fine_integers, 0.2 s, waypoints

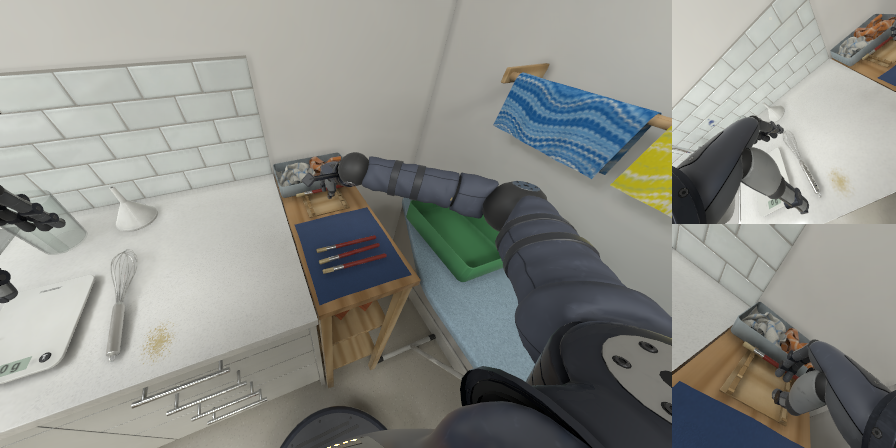R 686 -206 986, 24 1 -97, 97 0 24, 17, tips 15 31 124, 24 62 126, 6 62 125, -10 40 66, -21 39 60. L 434 277 1201, 0 0 -100, -100 0 0, 96, tips 15 12 123, 21 -106 124, 4 -106 125, -13 -107 122, -28 -104 102. Base. Head -20 46. Camera 126 -28 1441, 66 -24 -72, -34 -94 0
68582,-20632,98627,21010,20952,2605,1656,1465,3072,12446,2352,6220,12566,626,6236,12547,-995,4037,6617,-2139,3873,5971,43365,27718,120068,22225,-22200,5,9600,1510,1203,12308,2107,-10567,12423,401,-10621,12530,-1250,-10690,12154,-2811,-10438,10221,0,0,0,-3503,7975

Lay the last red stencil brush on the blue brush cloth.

73649,-20713,98607,20970,20891,2714,1666,1472,3075,12452,2353,6156,12558,625,6263,12585,-997,4036,6624,-2112,3876,5980,43373,27747,120065,22218,-22199,12,9600,1510,1203,12307,2107,-10567,12423,401,-10621,12530,-1250,-10690,12154,-2811,-10438,10221,27,0,12,-3505,7974
